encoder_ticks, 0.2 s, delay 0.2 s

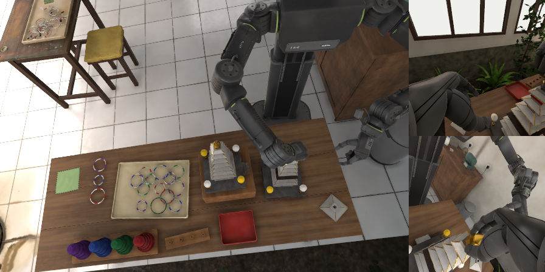R joints 99 27 -108 64 141 -80 -91, 552 -105 1126, 0 0 -100, -50 87 0, 19, tips 15 24 104, 20 55 105, 5 56 104, -9 36 47, -19 36 43. L joints 74 49 -82 112 50 -44 92, 554 60 1116, 4 -64 -77, -100 -6 0, 29, tips 12 -11 105, 12 -67 106, 6 -37 62, -8 -34 55, -18 -33 50. Torso joints 846. Base. Camera 896 -281 2073, -41 -14 -90, -3 99 -14
3175,2352,817,2774,3654,1137,1007,19,15,24,104,20,55,105,5,56,104,-9,36,47,-19,36,43,2891,2603,1118,3320,2619,1542,3089,29,12,-11,105,12,-67,106,6,-37,62,-8,-34,55,-18,-33,50,846,0,0,2048

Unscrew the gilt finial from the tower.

3305,2466,669,3042,3605,1530,1469,26,15,20,105,20,59,105,5,61,105,-9,36,47,-18,36,43,2891,2604,1118,3323,2620,1541,3090,29,12,-11,105,12,-67,106,6,-37,61,-8,-34,55,-18,-33,49,845,0,0,2048
